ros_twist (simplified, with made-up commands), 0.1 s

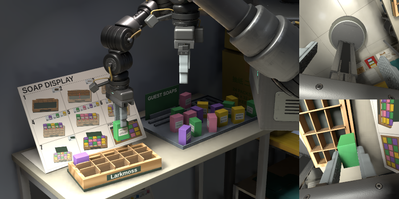R 541 -251 148, 0 0 -100, 62 -79 0, 29. L 313 50 428, 0 0 -100, 0 -100 0, 110. Base. Camera 259 1253 821, 11 -92 -36, -99 -11 -2

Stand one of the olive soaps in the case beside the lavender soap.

right_twist: {linear: {x: 0.169, y: 0.188, z: 0.003}, angular: {x: -0.04, y: 0.01, z: -0.12}}
right_gripper: {position: 0.024}
left_twist: {linear: {x: 0.000, y: 0.000, z: 0.000}, angular: {x: 0.00, y: 0.00, z: 0.00}}
left_gripper: {position: 0.110}
cmd_vel: {linear: {x: 0.000, y: 0.000}, angular: {z: 0.00}}
